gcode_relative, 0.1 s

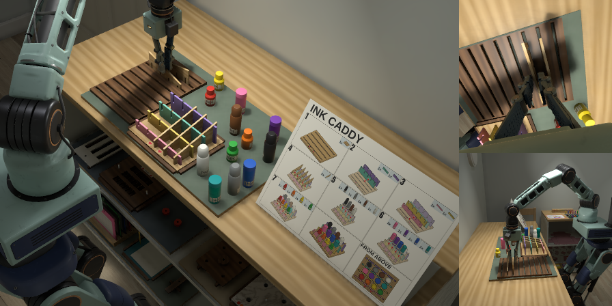R 575 275 869, 1 0 -100, 100 0 1, 14. Base. Camera -274 -828 1910, 51 48 -71, 72 -69 5

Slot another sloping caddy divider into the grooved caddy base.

G91 G1 X-0.6 Y0.5 Z-4.7
